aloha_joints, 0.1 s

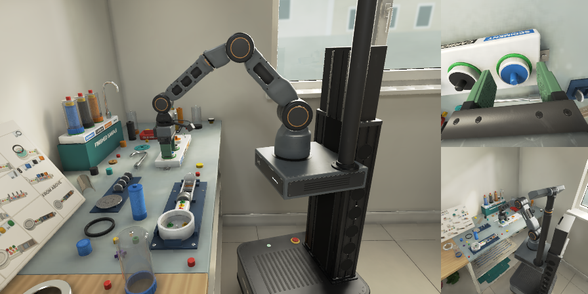R joints 12 34 95 0 52 0, 540 -102 60, 1 1 -100, 21 98 1, 65. Torso joints 444. Base. Camera 529 909 427, -18 -92 -35, -98 21 -4
[0.212, 0.588, 1.650, 0.009, 0.899, -0.001, 0.69, 0.444, 0.000, 0.000, 0.000]

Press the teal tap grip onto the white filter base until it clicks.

[0.203, 0.494, 1.643, 0.008, 1.001, 0.000, 0.42, 0.444, 0.000, 0.000, 0.000]
